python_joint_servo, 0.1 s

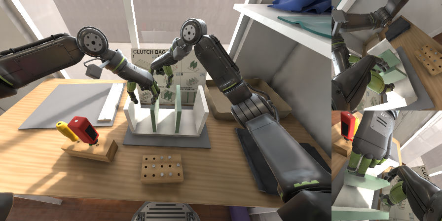R joints 76 9 -44 75 73 -92 -17, 539 20 218, -1 -1 -100, 32 95 -1, 46, tips 15 17 124, 24 77 126, 6 78 125, -9 41 66, -21 39 60. L joints 101 44 -85 103 116 -66 -26, 437 80 217, 0 0 -100, -10 100 0, 45, tips 15 -17 125, 24 -77 125, 6 -77 125, -10 -40 66, -21 -39 59. Torso joints 357. Base. Head 0 47. Camera 103 1 525, 68 0 -74, 0 -100 0
right.servo_j([1.322, 0.163, -0.762, 1.312, 1.269, -1.598, -0.303])
right.gripper.move(0.046)
right.move_thumb(0.015, 0.017, 0.124)
right.move_index(0.024, 0.077, 0.126)
right.move_middle(0.006, 0.078, 0.125)
right.move_ring(-0.009, 0.041, 0.066)
right.move_little(-0.021, 0.039, 0.060)
left.servo_j([1.754, 0.763, -1.491, 1.791, 2.021, -1.156, -0.458])
left.gripper.move(0.045)
left.move_thumb(0.015, -0.017, 0.125)
left.move_index(0.024, -0.077, 0.125)
left.move_middle(0.006, -0.077, 0.125)
left.move_ring(-0.010, -0.040, 0.066)
left.move_little(-0.021, -0.039, 0.059)
torso.move(0.357)
base.move(0.000, 0.000, 0.000)
head.move(0.001, 0.823)

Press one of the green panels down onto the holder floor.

right.servo_j([1.291, 0.171, -0.769, 1.329, 1.256, -1.579, -0.307])
right.gripper.move(0.045)
right.move_thumb(0.015, 0.017, 0.125)
right.move_ring(-0.010, 0.041, 0.066)
left.servo_j([1.725, 0.770, -1.500, 1.806, 1.995, -1.130, -0.462])
left.gripper.move(0.046)
left.move_little(-0.021, -0.040, 0.058)
head.move(-0.001, 0.822)
